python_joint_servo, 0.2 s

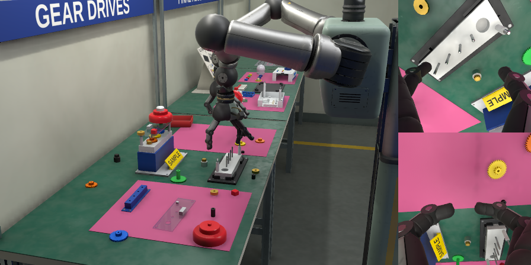R joints 116 41 -127 107 -66 12 -27, 516 -250 121, 0 -1 -100, -100 0 0, 26, tips 0 -23 129, 23 103 129, 0 21 130, -23 103 129. L joints 105 12 -109 110 -70 7 51, 442 13 107, 2 0 -100, 71 70 2, 97, tips 0 59 145, 23 -98 133, 0 -55 147, -23 -99 133. Torso joints 719. Base. Camera 115 1469 642, 26 -91 -32, -96 -27 -1
right.servo_j([2.021, 0.709, -2.213, 1.874, -1.156, 0.217, -0.471])
right.gripper.move(0.026)
right.move_thumb(0.000, -0.023, 0.129)
right.move_index(0.023, 0.103, 0.129)
right.move_middle(0.000, 0.021, 0.130)
right.move_ring(-0.023, 0.103, 0.129)
left.servo_j([1.826, 0.216, -1.910, 1.917, -1.225, 0.117, 0.888])
left.gripper.move(0.097)
left.move_thumb(0.000, 0.059, 0.145)
left.move_index(0.023, -0.098, 0.133)
left.move_middle(0.000, -0.055, 0.147)
left.move_ring(-0.023, -0.099, 0.133)
torso.move(0.719)
base.move(0.000, 0.000, 0.000)

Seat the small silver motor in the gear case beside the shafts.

right.gripper.move(0.025)
right.move_thumb(0.000, -0.022, 0.129)
right.move_index(0.023, 0.102, 0.128)
left.servo_j([1.802, 0.190, -1.908, 1.820, -1.238, 0.127, 0.969])
left.gripper.move(0.081)
left.move_thumb(0.000, 0.053, 0.145)
left.move_index(0.023, -0.102, 0.129)
left.move_middle(0.000, -0.043, 0.146)
left.move_ring(-0.023, -0.102, 0.129)
